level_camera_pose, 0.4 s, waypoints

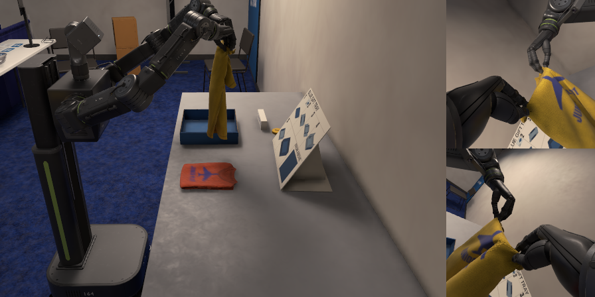R 12 321 1400, 30 87 39, 51 -50 70, 0, tips 15 35 104, 18 49 107, 4 46 106, -11 38 102, -23 40 91. L 9 321 1540, 32 87 -38, -56 50 66, 0, tips 13 -32 104, 19 -43 106, 2 -41 106, -11 -38 102, -23 -40 92. Base. Camera 808, 0 46 89, 100 -1 0
R503580600530587539551450570000t500500500i500500500m500500500r500500500l500500500 L502580635532587462444550566000t500500500i500500500m500500500r500500500l500500500 B500500500

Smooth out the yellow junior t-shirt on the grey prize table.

Rt503535478i497475487m500488492r500501500 Lt505464478i495525486m502512493 B521376502
